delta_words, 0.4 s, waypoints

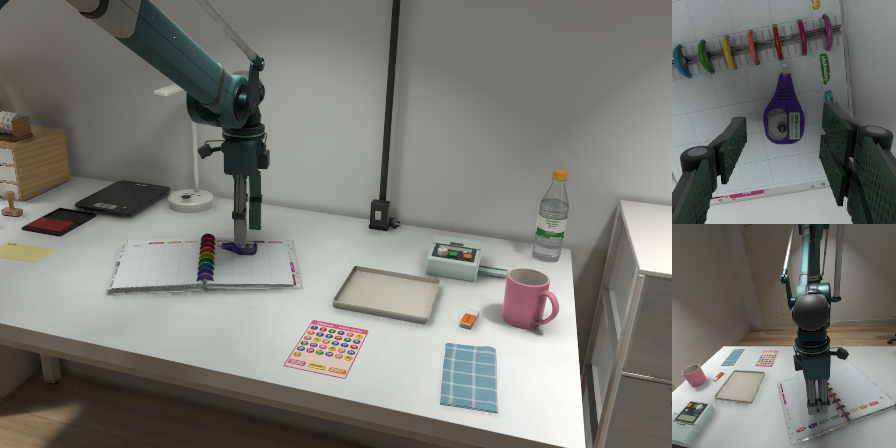R -182 579 1363, -1 100 0, 6 0 100, 74. Camera 653, 2 38 92, 100 -4 0

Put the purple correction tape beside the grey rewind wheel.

R right 3 down 28 tipright 1 close 2
